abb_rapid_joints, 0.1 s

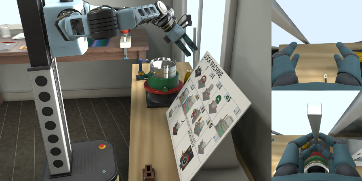R joints 114 67 -110 116 -118 67 -25, 570 -294 985, 66 -10 -74, -15 -99 0, 4, tips 19 -12 130, 19 9 130, -19 4 131, -19 -7 131. L joints 77 5 -73 65 -133 74 -43, 652 -29 907, 54 -11 -83, -19 -98 1, 100, tips 19 58 131, 19 -58 131, -19 -58 131, -19 58 131. Torso joints 623. Base. Camera 170 -1356 1321, 13 90 -42, 99 -16 -4
T_ROB_R: MoveAbsJ [114.4,66.5,-110.2,116.2,-118.0,66.6,-24.9], vmax, fine, tool0;
T_ROB_R: g_MoveTo 4.5;
T_ROB_R: Set_thumb [18.9,-11.5,130.1];
T_ROB_R: Set_index [18.6,9.2,130.2];
T_ROB_R: Set_middle [-18.6,4.2,130.7];
T_ROB_R: Set_ring [-18.6,-6.5,130.6];
T_ROB_L: MoveAbsJ [76.9,5.0,-72.6,64.7,-132.8,74.5,-43.3], vmax, fine, tool0;
T_ROB_L: g_MoveTo 100.1;
T_ROB_L: Set_thumb [18.8,58.2,131.5];
T_ROB_L: Set_index [18.6,-58.1,131.1];
T_ROB_L: Set_middle [-18.6,-58.3,131.2];
T_ROB_L: Set_ring [-18.6,57.9,130.6];
Set_torso [622.9];
Set_base [0.0,0.0,0.0];

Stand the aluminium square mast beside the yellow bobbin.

T_ROB_R: MoveAbsJ [113.5,66.4,-110.6,116.1,-119.0,65.9,-24.3], vmax, fine, tool0;
T_ROB_R: g_MoveTo 0.0;
T_ROB_R: Set_thumb [18.9,-1.1,125.8];
T_ROB_R: Set_index [18.6,-7.7,121.4];
T_ROB_R: Set_middle [-18.6,-13.1,121.0];
T_ROB_R: Set_ring [-18.6,10.1,121.7];
T_ROB_L: g_MoveTo 99.9;
T_ROB_L: Set_index [18.6,-58.0,131.1];
T_ROB_L: Set_middle [-18.6,-58.3,131.1];
T_ROB_L: Set_ring [-18.6,58.0,130.6];
